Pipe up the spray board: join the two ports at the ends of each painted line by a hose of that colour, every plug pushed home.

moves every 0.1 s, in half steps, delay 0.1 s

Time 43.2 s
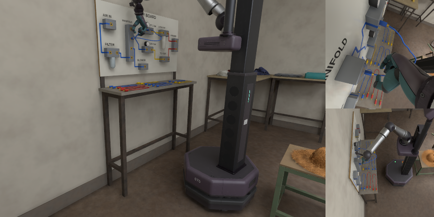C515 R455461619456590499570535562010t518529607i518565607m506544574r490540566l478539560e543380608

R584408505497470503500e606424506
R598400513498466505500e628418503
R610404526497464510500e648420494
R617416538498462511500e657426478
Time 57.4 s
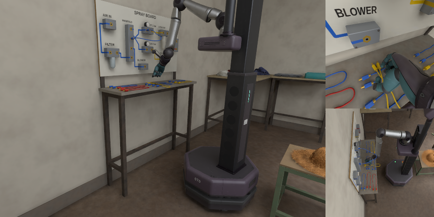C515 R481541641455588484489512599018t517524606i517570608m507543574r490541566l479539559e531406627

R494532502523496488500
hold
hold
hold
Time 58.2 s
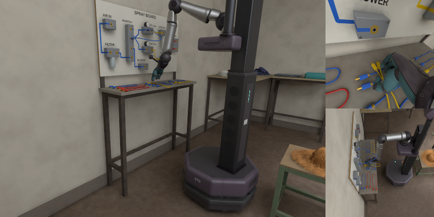C515 R481546641462593496488499599016t517525606i517568608m507543574r490541566l479539559e523413615

R553470446518524473500t500501500i500498500m499500500r500499500l501500500
R556464428522528467500t501503499i501496499m500500498r500500499l500500499
R552462417523530462500t500499500i500500501m500500501r500500501l500500501
R514466430525530462500t500499501i500501501
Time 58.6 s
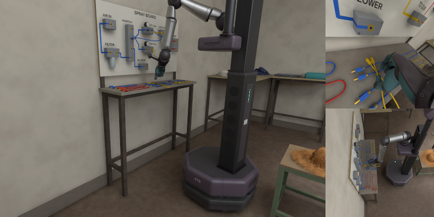C515 R489541633476596510500490599011t517528605i518565607m506543573r490540565l479539559e521409602

R472476455523532462500t500499501
R437492494522532461500
R421504529522532461500
R425514553521530461500
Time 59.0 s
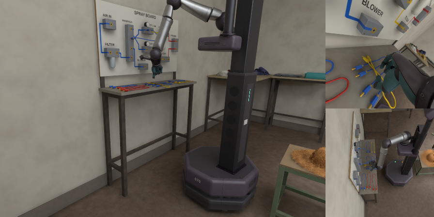C515 R486538627495597524511477597012t517527606i518566608m506543574r490540566l478539559e519412595

R439518561520528466500
R458520557517524471500
R476520548514520478500
R490514531510512486500
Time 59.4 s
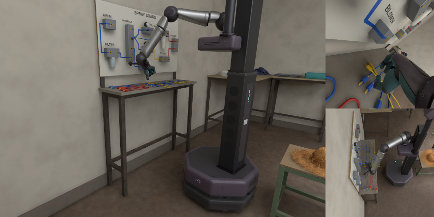C515 R476541637520592534521462590012t517527606i518566608m506543574r490540566l478539559e515430598

hold
hold
hold
hold
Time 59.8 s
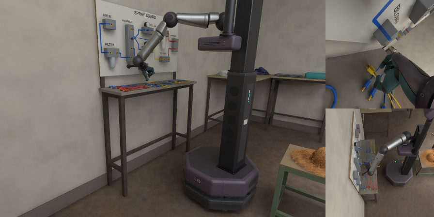C515 R475542640526590536523458588012t517527606i518566608m506543574r490540566l478539559e515439598

hold
hold
R503498501
R501498502
R499498503
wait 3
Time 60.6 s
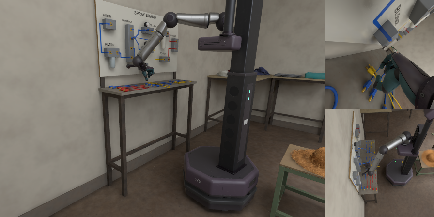C515 R475542641526590536523458588012t517527606i518566608m506543574r490540566l478539559e515439598

hold
R513490487498504507500
R523482475496506514500
R539474459494510525500
R553472446493514534500
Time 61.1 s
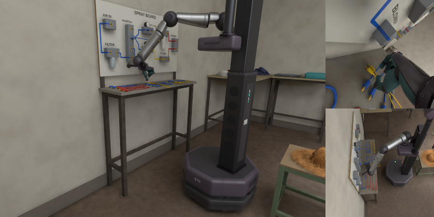C515 R475541639524591535525459588012t517527606i518566608m506543574r490540566l478539559e515436598

R568472434492518539500
R578474433491520541500e518404485
R569484453491520541500e518422492
R548496486491520541500
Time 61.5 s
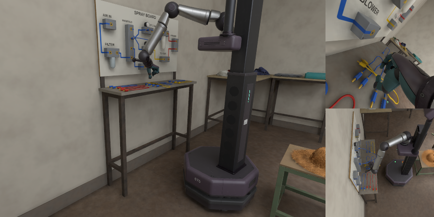C515 R484538630508595530539469587012t517527606i518566608m506543574r490540566l478539559e517422597

R509514526491520541500
R473528558491518541500
R454536571491518541500
R452538569492516539500
